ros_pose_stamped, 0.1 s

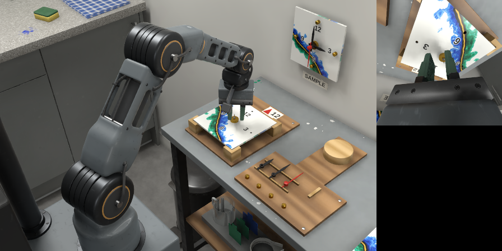R 563 96 945, 1 0 -100, -66 75 0, 24. Camera -171 -634 1747, 47 62 -63, 76 -64 -6
pose: {position: {x: 0.5626, y: 0.0961, z: 0.9454}, orientation: {x: -0.351, y: 0.936, z: 0.000, w: 0.004}}
gripper: {position: 0.0244}

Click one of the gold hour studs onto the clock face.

pose: {position: {x: 0.5429, y: 0.0672, z: 0.9422}, orientation: {x: -0.552, y: 0.834, z: -0.002, w: 0.002}}
